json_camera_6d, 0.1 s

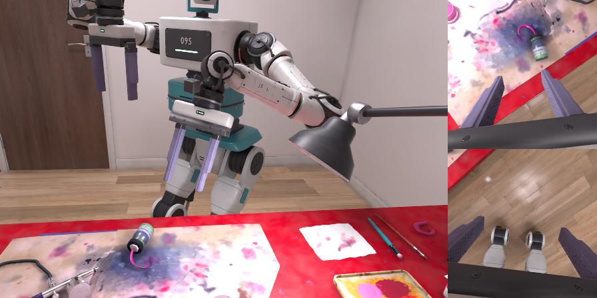R -290 -156 823, -5 93 38, -80 -26 54, 128. L -87 70 673, -28 96 3, -94 -28 20, 64. Camera 454, 5 -92 -38
{"right": {"position": [-0.290, -0.156, 0.823], "rotation": [-0.595, 0.275, -0.755, -0.802, -0.262, 0.537], "gripper": 0.128}, "left": {"position": [-0.087, 0.070, 0.673], "rotation": [-0.205, -0.027, -0.978, -0.938, -0.280, 0.204], "gripper": 0.064}}

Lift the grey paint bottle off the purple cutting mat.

{"right": {"position": [-0.290, -0.156, 0.823], "rotation": [-0.595, 0.277, -0.754, -0.802, -0.262, 0.537], "gripper": 0.128}, "left": {"position": [-0.135, 0.089, 0.668], "rotation": [-0.165, 0.015, -0.986, -0.974, -0.163, 0.160], "gripper": 0.064}}
